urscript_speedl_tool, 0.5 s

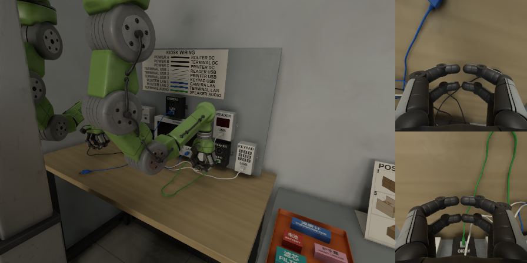R 45 397 775, 2 100 4, -87 0 49, 1, tips 18 -10 130, 18 7 129, -18 7 129, -18 -7 129. L -511 413 983, 2 100 4, -94 0 33, 3, tips 19 10 131, 18 -10 130, -18 -10 130, -18 9 131. Base. Camera 1336, 2 28 96, 100 -6 0

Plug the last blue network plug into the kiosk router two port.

speedl(in_tool([0.000, 0.002, 0.000, 0.00, 0.00, 0.00]), a=5) # right
rq_move(249) # right
set_thumb([0.000, -0.006, 0.008]) # right
set_index([0.000, 0.019, 0.013]) # right
set_middle([0.000, 0.019, 0.013]) # right
set_ring([0.000, -0.019, 0.013]) # right
speedl(in_tool([0.000, 0.002, 0.001, 0.00, 0.00, 0.00]), a=5) # left
rq_move(248) # left
set_thumb([0.000, 0.000, 0.000]) # left
set_index([0.000, 0.000, 0.000]) # left
set_middle([0.000, 0.000, 0.000]) # left
set_ring([0.000, 0.000, 0.000]) # left
set_base([0.000, 0.000, 0.000])
